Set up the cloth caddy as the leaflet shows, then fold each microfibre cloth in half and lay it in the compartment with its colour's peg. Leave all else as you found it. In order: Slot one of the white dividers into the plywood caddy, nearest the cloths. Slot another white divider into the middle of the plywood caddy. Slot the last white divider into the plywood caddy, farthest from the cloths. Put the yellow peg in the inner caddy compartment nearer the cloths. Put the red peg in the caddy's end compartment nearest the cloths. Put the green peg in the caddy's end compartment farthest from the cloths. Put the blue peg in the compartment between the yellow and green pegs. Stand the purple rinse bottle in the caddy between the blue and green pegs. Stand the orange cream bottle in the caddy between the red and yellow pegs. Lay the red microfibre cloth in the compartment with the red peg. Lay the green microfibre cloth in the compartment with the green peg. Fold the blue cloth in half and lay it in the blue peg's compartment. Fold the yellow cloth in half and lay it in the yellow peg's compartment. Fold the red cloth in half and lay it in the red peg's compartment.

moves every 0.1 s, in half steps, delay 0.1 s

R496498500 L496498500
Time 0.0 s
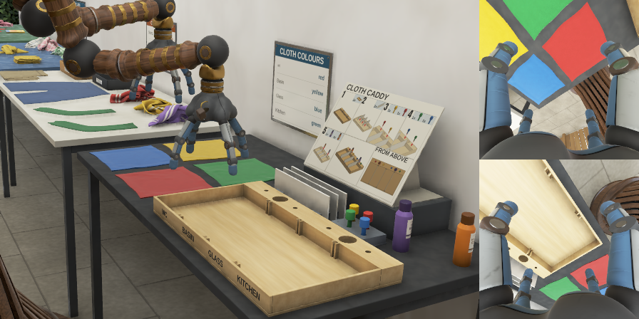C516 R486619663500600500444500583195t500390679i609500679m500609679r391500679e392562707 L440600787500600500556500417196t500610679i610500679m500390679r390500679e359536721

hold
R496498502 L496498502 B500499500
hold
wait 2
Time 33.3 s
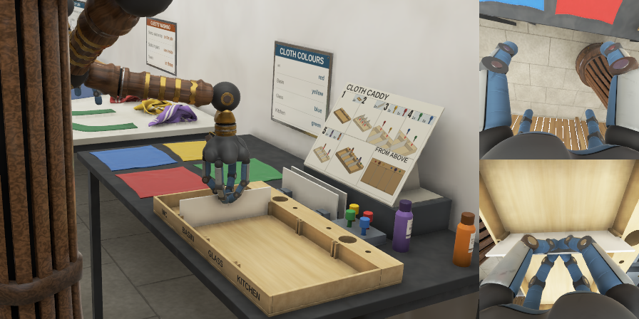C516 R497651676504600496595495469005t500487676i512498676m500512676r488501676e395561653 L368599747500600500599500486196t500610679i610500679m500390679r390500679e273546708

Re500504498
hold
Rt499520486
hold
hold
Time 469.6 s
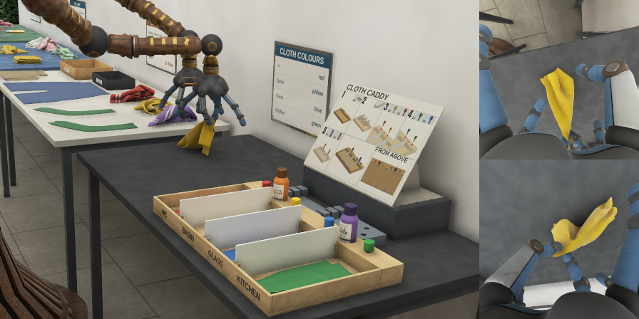C516 R478635839500600500547500588001t500496676i641500660m499516678r361500661e374563817 L456637883506600497547500588095t500557679i640500661m500443679r361500661e363517912

R497462488 L468482501488500477500
R497462488 L468482499488500477500
R497460488 L468484499488500477500
R497460488 L470484499486502477500
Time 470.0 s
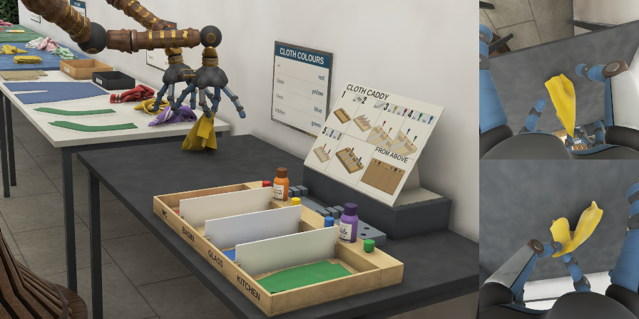C516 R477627837501600500547500588001t500496676i641500660m499516678r361500661e373560819 L450634884523597489546499589095t500557679i640500661m500443679r361500661e347515924

R497462486 L468484499486500477500
R495462486 L468484499488500477500
R495460488 L470484497488500477500
R497460488e509478509 L469486495488500477500e430526523
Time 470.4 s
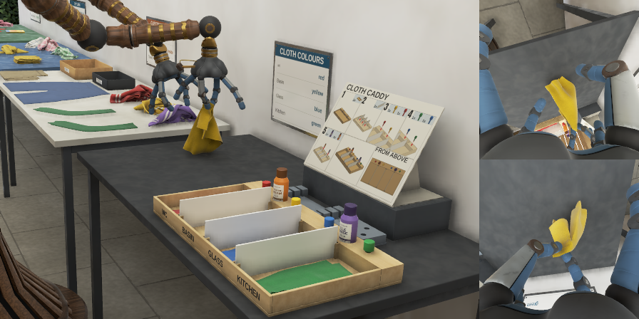C516 R476619835501600500547500588001t500496676i641500660m499516678r361500661e372558820 L444630884540589479547500588095t500557679i640500661m500443679r361500661e330518933

R497462488 L469488491488500477500
R495462486 L470488485488500477500
R493462487 L470490481488500477500
R491462487 L472492479488500477500
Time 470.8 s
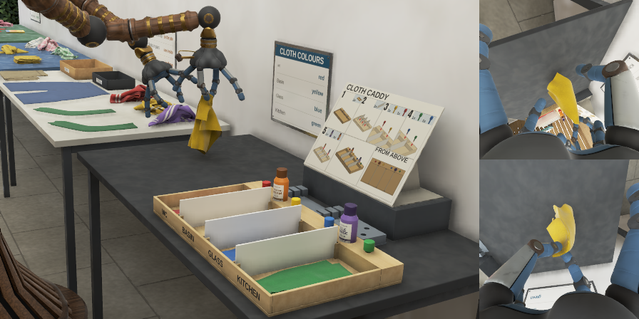C516 R475610833500600500547500588001t500496676i641500660m499516678r361500661e372555822 L438627882555579471547500588095t500557679i640500661m500443679r361500661e313525938

R489462487e501474512 L475496472488500477500
R489462487e498460518 L477498468488500477500
R489462489e496448522 L476498464488500477500
R489464487e494446523 L478500460488500479500
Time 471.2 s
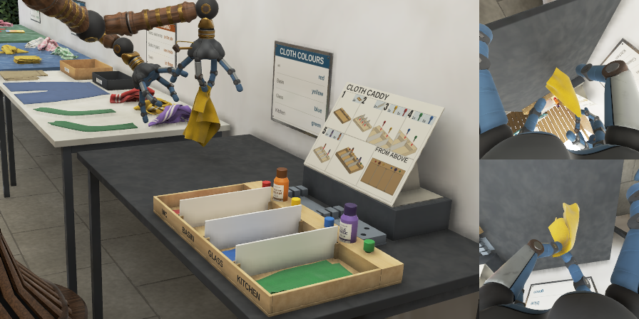C516 R473603831500600500547499588001t500496676i641500660m499516678r361500661e370550825 L433625878566567466547499588095t500557679i640500661m500443679r361500661e296538937

R487464487e494460517 L480500458488500479500
R487464485e495466513 L480498458488500477500
R487462485e493456515 L478498458488500477500
R485462487e493460513 L478500458488500479500
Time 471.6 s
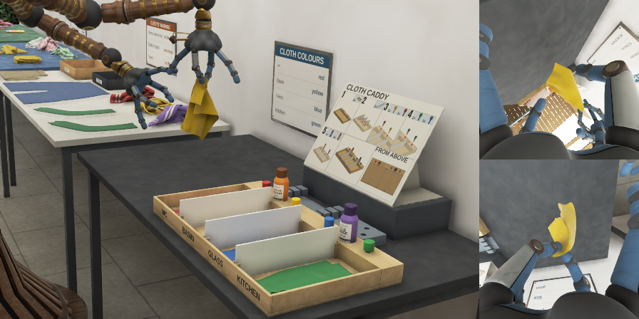C516 R471595828500600500547499588001t500496676i641500660m499516678r361500661e367540829 L429625870576551460547500589095t500557679i640500661m500443679r361500661e284552933

R485464487e495472509 L480500458488500479500
R487464487e497470508 L480500458490500477500
R487464487e495456511 L480502460490500477500
R485464485e493454511 L480502460488502479500
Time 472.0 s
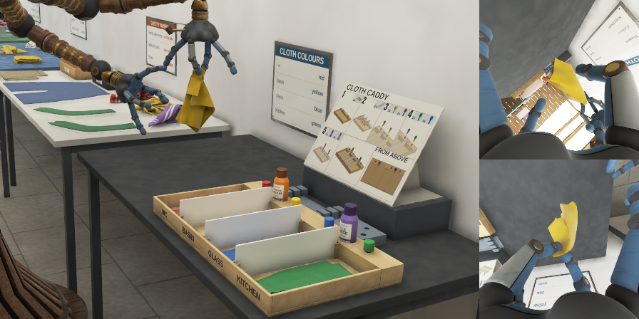C516 R468587826501600500547499588001t500496676i641500660m499516678r361500661e364532832 L425624861583534456546500589095t500557679i640500661m500443679r361500661e276563927

R485464485 L478500460488502479500
R487464487e498474504 L480500458488500479500
R487466487e495454507 L482500462488500479500e498532478
R487470489e495454507 L485500465490500481500e502530480
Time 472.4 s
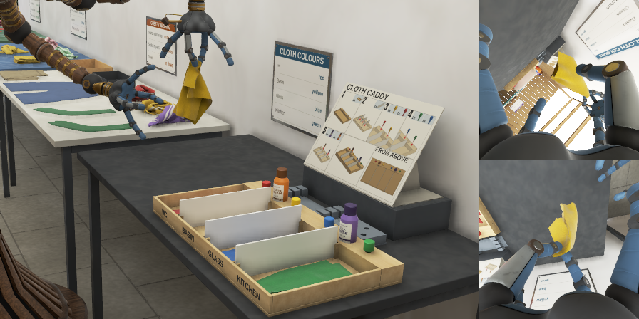C516 R465579823501600500547500588001t500496676i641500660m499516678r361500661e362524834 L420624853587515454547500588095t500557679i640500661m500443679r361500661e274568923

R491476491 L487500471493500487500
R495484492 L492500483497500492500
R497492494 L497498490498500496500
hold
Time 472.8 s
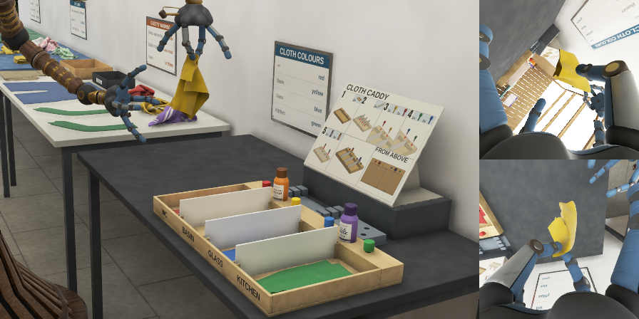C516 R462573822500600500547500588001t500496676i641500660m499516678r361500661e360517835 L417624846589501454546500589095t500557679i640500661m500443679r361500661e273574919

hold
L498500496
hold
hold
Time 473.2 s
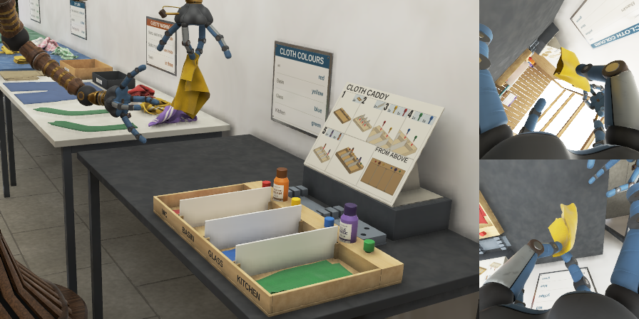C516 R462573822500600500547500588001t500496676i641500660m499516678r361500661e360517835 L417624846589500453547501589095t500557679i640500661m500443679r361500661e273574919

L500498498
hold
hold
hold
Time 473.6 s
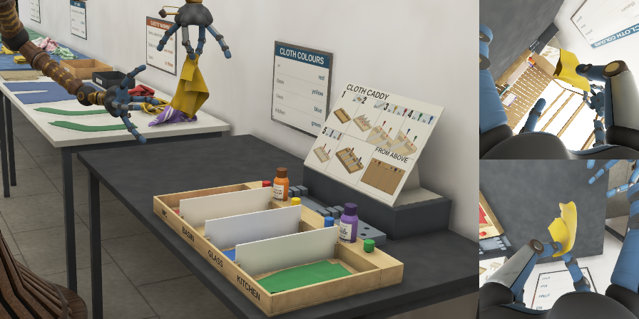C516 R462573822500600500547500588001t500496676i641500660m499516678r361500661e360517835 L417624846589500454546501589095t500557679i640500661m500443679r361500661e273574919

hold
hold
hold
hold
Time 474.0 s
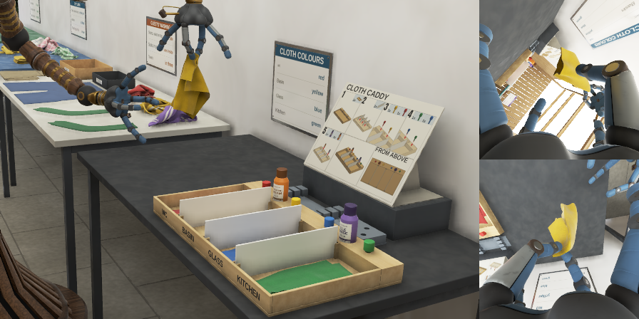C516 R462573822500600500547500588001t500496676i641500660m499516678r361500661e360517835 L417624846589500453547501589095t500557679i640500661m500443679r361500661e273574919

hold
hold
hold
hold
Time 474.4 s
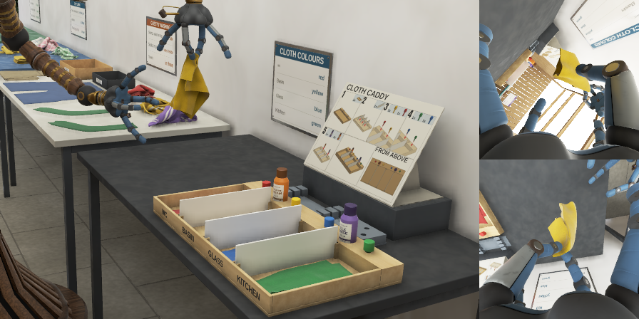C516 R462573822500600500547500588001t500496676i641500660m499516678r361500661e360517835 L417624846589500453547501589095t500557679i640500661m500443679r361500661e273574919

hold
hold
hold
hold
